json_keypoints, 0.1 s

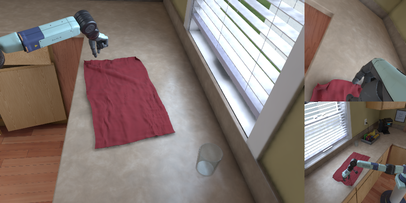R -137 774 990, 1 1 -100, -55 84 0, 13, tips 15 26 124, 16 66 125, 6 44 74, -10 40 66, -21 39 59. Camera 808 187 1614, -51 56 -65, 70 72 7
{"arm": {"points": [-138.4, 772.6, 1109.9, -128.3, 760.1, 989.8, -146.6, 787.9, 990.0], "thumb": [15.4, 26.5, 123.6], "index": [15.9, 65.9, 124.7], "middle": [6.3, 43.6, 73.6], "ring": [-10.0, 40.2, 65.6], "little": [-21.4, 39.3, 59.0]}}

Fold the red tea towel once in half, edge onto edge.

{"arm": {"points": [-156.2, 746.0, 1095.9, -151.6, 733.4, 975.9, -161.5, 757.6, 975.8], "thumb": [16.4, 33.5, 122.6], "index": [16.9, 56.9, 122.7], "middle": [6.3, 43.6, 70.6], "ring": [-10.0, 40.2, 62.6], "little": [-21.4, 39.3, 57.0]}}
